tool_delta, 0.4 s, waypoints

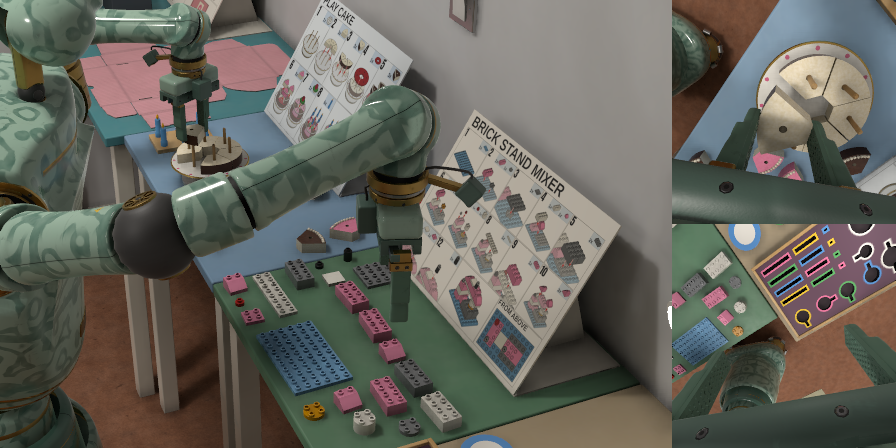R 74 742 1106, 0 100 0, 6 0 -100, 110. L -270 956 1948, 0 100 -1, 65 0 76, 45. Base. Camera 1081, 0 51 86, 100 -1 0

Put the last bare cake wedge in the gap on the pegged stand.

R500500500 L500500510500500500495 B500500500
